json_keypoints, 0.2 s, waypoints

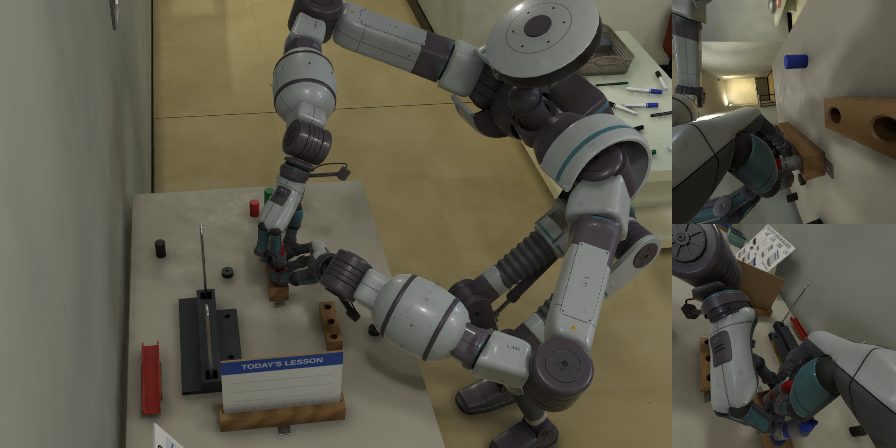R 756 1 120, 1 0 -100, 86 50 0, 19, tips 22 37 154, 34 78 155, 9 77 155. L 759 4 71, 65 -55 -53, 64 77 0, 16, tips 21 -41 153, 34 -78 154, 9 -75 154. Base. Camera 1307 1384 1384, -35 -70 -62, -91 41 4
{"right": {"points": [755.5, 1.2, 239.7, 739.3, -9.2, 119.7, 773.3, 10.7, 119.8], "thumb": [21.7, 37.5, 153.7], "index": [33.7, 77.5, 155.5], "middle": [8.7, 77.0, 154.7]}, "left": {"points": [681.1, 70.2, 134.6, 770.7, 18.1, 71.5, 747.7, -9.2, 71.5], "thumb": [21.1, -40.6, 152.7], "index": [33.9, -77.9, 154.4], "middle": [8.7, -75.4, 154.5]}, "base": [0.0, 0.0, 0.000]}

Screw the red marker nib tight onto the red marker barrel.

{"right": {"points": [756.0, 0.6, 239.6, 746.3, -5.3, 119.5, 767.2, 7.2, 119.7], "thumb": [21.7, 42.4, 151.6], "index": [33.2, 73.8, 153.9], "middle": [8.7, 75.6, 154.0]}, "left": {"points": [681.9, 70.6, 134.0, 766.7, 12.7, 71.0, 753.4, -3.1, 71.0], "thumb": [22.5, -53.7, 148.9], "index": [32.2, -67.1, 151.3], "middle": [8.3, -69.9, 152.1]}, "base": [0.0, -0.1, 0.000]}
